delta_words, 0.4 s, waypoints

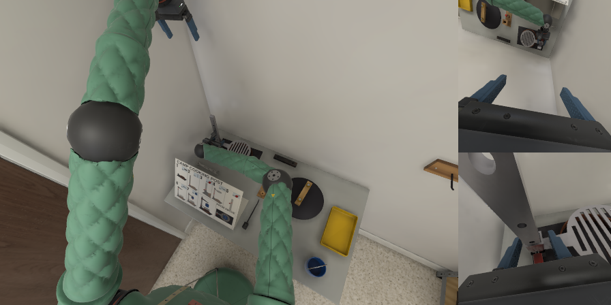R -188 1106 737, 34 63 70, 90 0 -43, 54. L -213 410 736, 15 98 11, -90 9 43, 110. Base. Camera 1222, -9 86 50, 99 11 0

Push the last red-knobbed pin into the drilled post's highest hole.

R left 12 up 29 near 33 tipright 1 L right 0 tipaway 0 B500500500
